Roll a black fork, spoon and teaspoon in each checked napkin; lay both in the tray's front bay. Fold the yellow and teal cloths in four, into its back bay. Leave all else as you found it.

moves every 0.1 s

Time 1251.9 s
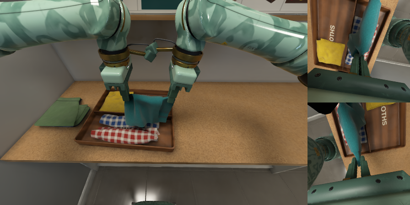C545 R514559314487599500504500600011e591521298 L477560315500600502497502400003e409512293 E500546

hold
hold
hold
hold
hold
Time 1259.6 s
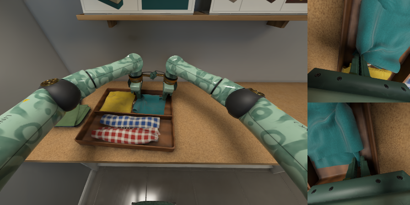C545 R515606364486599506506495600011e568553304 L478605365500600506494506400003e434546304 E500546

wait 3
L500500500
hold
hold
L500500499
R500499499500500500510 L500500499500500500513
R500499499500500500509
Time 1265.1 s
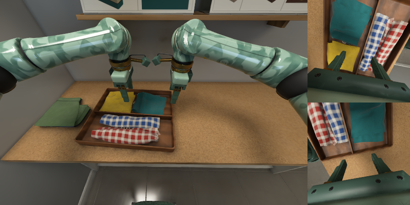C545 R521573333496600504505496600072e589531300 L472573335500600505496505400072e409525297 E500546

R516480473499499495511 L489480472498499500510
R516481474 L489480473
R517481474498499499509 L490480473498499500510
R518482474 L491481473498499500500
R518482475498499499509 L490482474498499500509
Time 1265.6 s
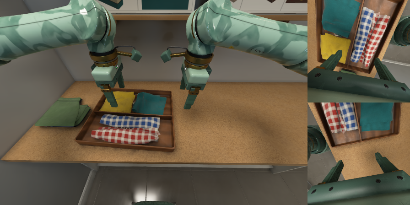C545 R529564321500600503503497600092e598521295 L467563323500600503497503400092e401516291 E500546

R518484477498498499500 L491484476498499500500
R517485479498498500507 L492485477498499500507
R517486481 L493487479
R515488483 L493489482499499501500
R509493489 L495493489
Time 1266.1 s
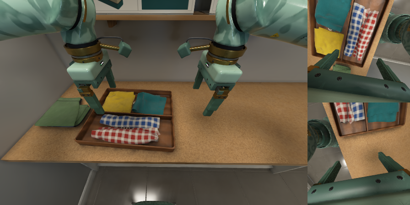C545 R539555310500600501501499600108e607515287 L463555310500600501499501400108e395510285 E500546

R503497496
hold
hold
hold
hold
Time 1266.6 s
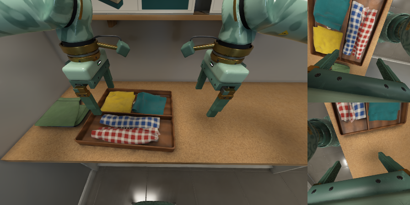C545 R540555309500600501501499600108e608515287 L462555309500600500499500400108e395510284 E500546

hold
hold
hold
hold
hold
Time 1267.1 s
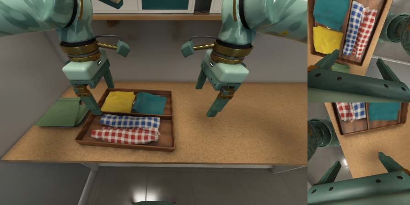C545 R540555309500600501501499600108e608515287 L462555309500600500499500400108e395510284 E500546

hold
hold
hold
hold
hold
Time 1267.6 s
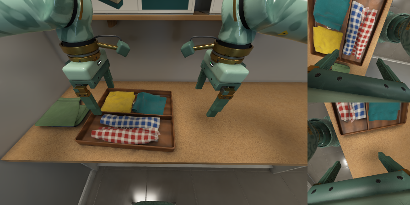C545 R540555309500600501501499600108e608515287 L462555309500600500499500400108e395510284 E500546

done
